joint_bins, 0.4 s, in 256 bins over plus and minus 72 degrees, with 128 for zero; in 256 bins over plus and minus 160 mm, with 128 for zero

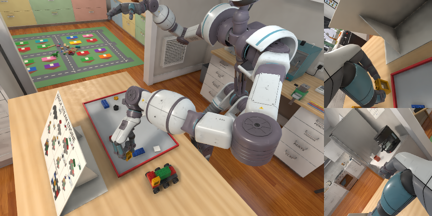R joints 17 59 32 127 -108 51 -91, 629 -413 456, 53 81 -24, 82 -56 -9, 119, tips 21 -14 152, 30 130 154, 6 130 155. L joints 104 49 -98 107 42 -100 90, 715 310 111, -16 30 -94, -81 -59 -5, 13, tips 22 -34 153, 23 -81 154, 9 -54 89. Torso joints 487. Base. Camera 766 741 783, -29 -68 -67, -95 30 10

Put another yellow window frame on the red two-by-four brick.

128 128 128 127 128 128 127 255 128 128 128 128 128 128 128 128 128 129 155 122 150 114 154 104 0 128 127 128 128 130 128 128 128 123 128 128 128 128
